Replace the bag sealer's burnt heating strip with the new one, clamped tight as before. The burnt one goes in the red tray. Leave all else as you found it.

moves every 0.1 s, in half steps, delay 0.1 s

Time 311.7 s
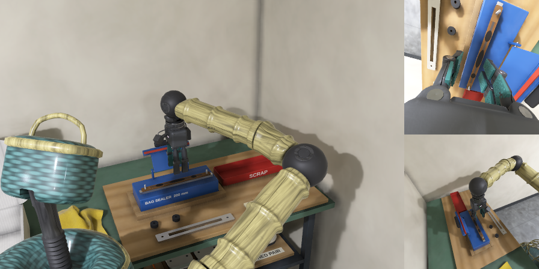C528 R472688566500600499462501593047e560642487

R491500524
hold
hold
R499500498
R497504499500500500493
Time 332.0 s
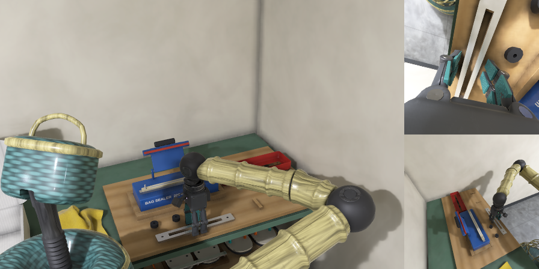C528 R488726528500600500462500593054e587660461

R498500501500500500460
hold
hold
R499498498500500500460
R500500500500500500464
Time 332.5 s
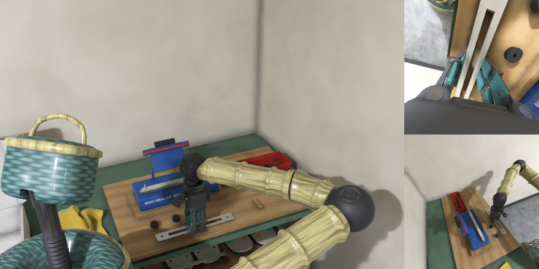C528 R488726528500600500462500593036e587660461

R500500500
R500490500e500502500
R500470500e499494498
R498450501e496480495
R497432499e494470492
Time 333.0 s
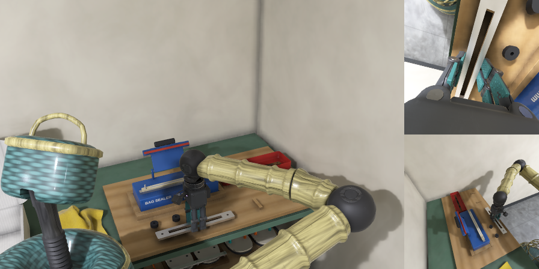C528 R488720528500600500462500593036e587658460

R494420507e488466499
R490412520e479462512
R481420544
R470440569
R464460585
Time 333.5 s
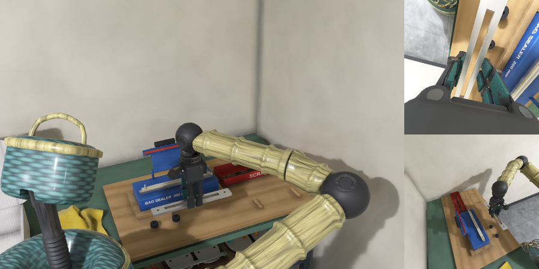C528 R484700537500600500462500593036e580648466

R461474593
R461486593
R460492595
R463498587
R468500574e454506554
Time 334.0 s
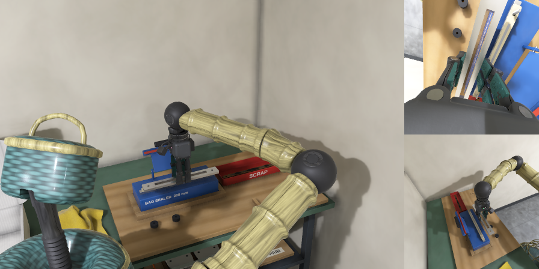C528 R474696562500600499462501593036e564644484

R478508552
R488520527
R496518511
R498508501
hold
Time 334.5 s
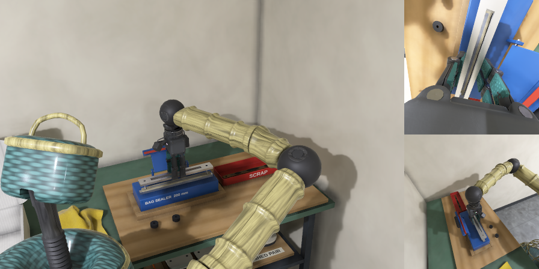C528 R471699570500600500462500593036e560647490

hold
R500500500
hold
hold
R500500500
hold
hold
R500498500
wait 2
R500504500
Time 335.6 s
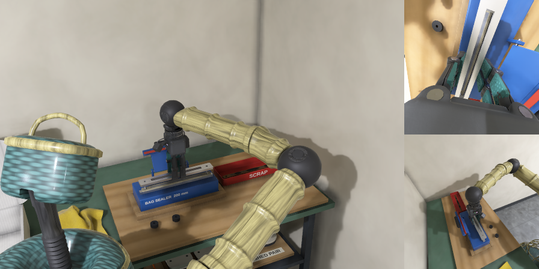C528 R471699570500600500462500593036e560647490

R500508500
R499510498
R497510499
R498512501
R501512502
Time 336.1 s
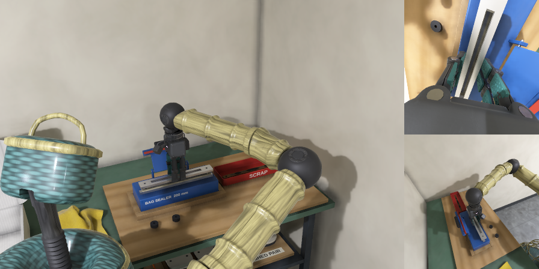C528 R471702570500600500462500593036e560648490

R500510500
R500510500500500500500
R500510500
hold
R500500500
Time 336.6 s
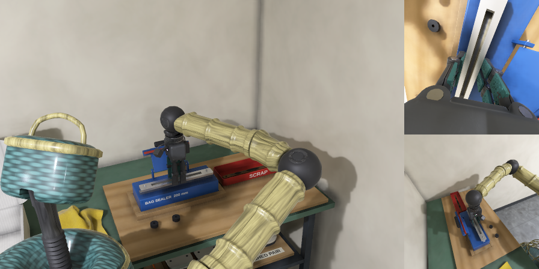C528 R471705570500600500463500593036e561649490

hold
hold
R500500500500500500516
hold
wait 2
R498490501
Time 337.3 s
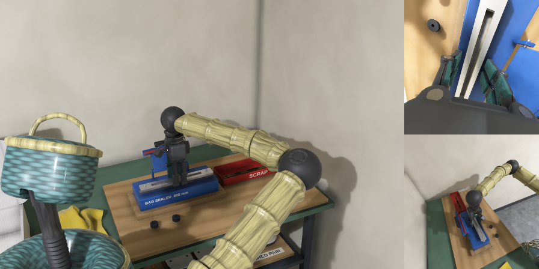C528 R471705570500600500463500593052e561649490

R500472500
R499454489500496500500
R499448470500490500500
R501458445500482500500
R502480422500472500500
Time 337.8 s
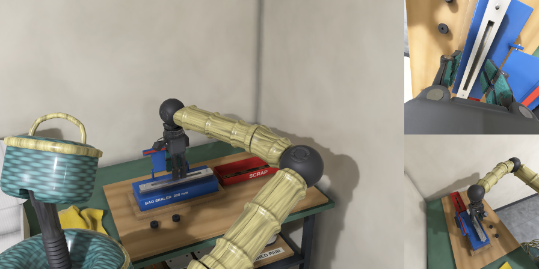C528 R471695563500600500456500590052e563645486

R503500411500468500497
R502510413499466498500e539516465
R501520420497466499500
R499536436498466501500
R500554458498466501500
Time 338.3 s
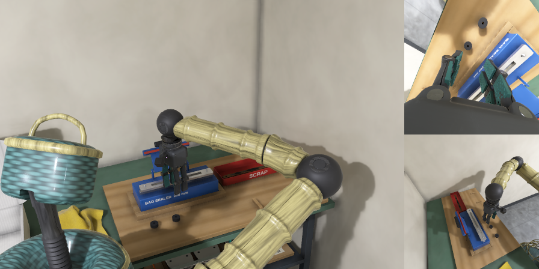C528 R472699542500600501430499572049e572648477

R501568478497468499500
R498570492497474499500
R497556499500480500500
R500536500500486500500
R500514500
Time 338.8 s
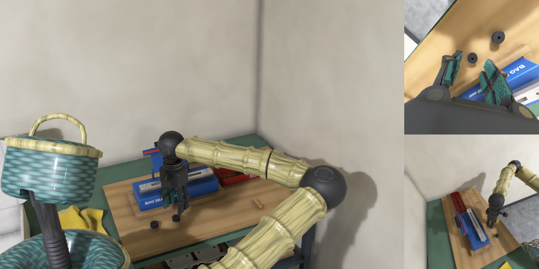C528 R472714539500600500416500554049e575656478

hold
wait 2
R500500500
R500502500500500500495
R497514499
R495528498500500500493
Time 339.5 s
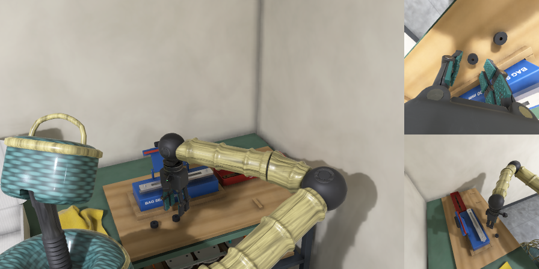C528 R472715539500600500416500554045e575657478

R496534500
R498534501e503522507
R499532498
R499528498
R499518498
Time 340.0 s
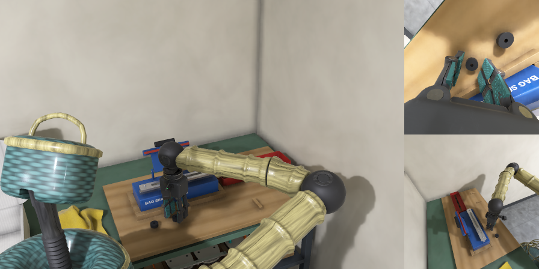C528 R471724538500600500416500554042e575662480

hold
hold
R498498501
hold
hold
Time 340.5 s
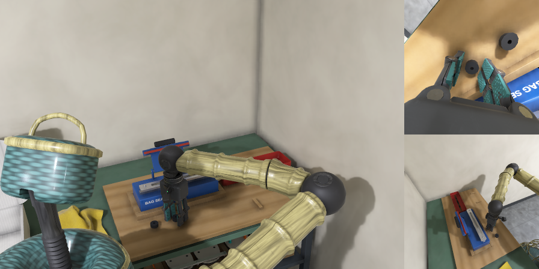C528 R471725538500600500416500554042e575662480

R500498500
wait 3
R498500501500500500460
R498500501500500500460
R500500500500500500463
hold
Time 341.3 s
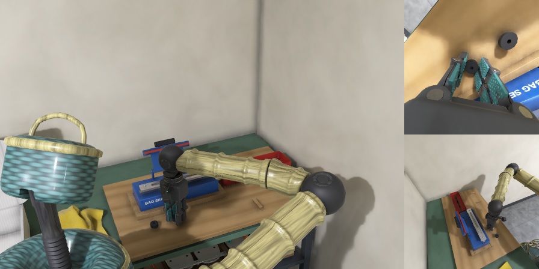C528 R471725539500600500416500554023e575662480

R499490498
R497470499500498500500
R498444501500492500500
R500420500500486500500
R504406505500482500500e494470492
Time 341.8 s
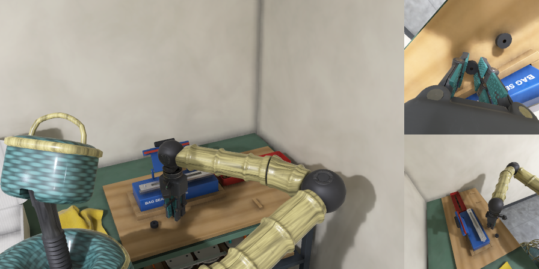C528 R471717539500600500414500550023e575656479

R510402517500476500500
R522418538500474500500
R536442565500474500500
R548468581499476498500
R553488592500478500500
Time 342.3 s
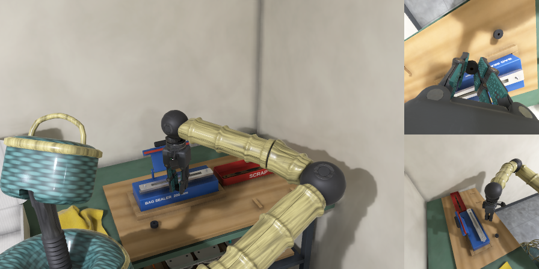C528 R477695549499600500404500530023e573652479

R554496594502478499500
R556500593502478499500e489518523
R555500591502480499500e486518526
R551500587502482499500e483514525
R542504573504484498500e484512523
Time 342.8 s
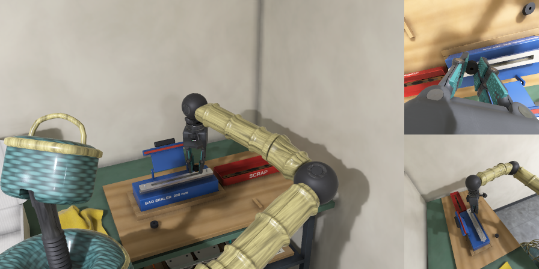C528 R492694574499600499401499510023e569657485

R527512549503488497500
R517514527
R507510510502498499500
R501502502
hold
